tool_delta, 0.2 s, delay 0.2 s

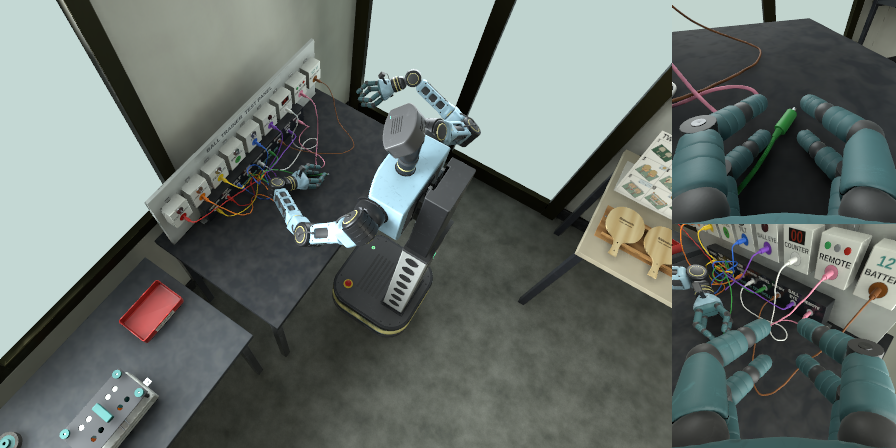R 146 1478 1338, -91 41 -12, -13 0 99, 21, tips 19 -19 131, 19 19 131, -19 19 131, -19 -20 131. L -27 1704 1109, 79 31 53, 56 0 -83, 27, tips 19 21 131, 19 -22 131, -19 -20 132, -19 21 132. Base. Camera 1731, 2 89 45, 100 -3 0

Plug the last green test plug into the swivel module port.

R500500500m500500500r500499500 L499500500500500500489t500494500i500506500m500506500r500494500 B500500500
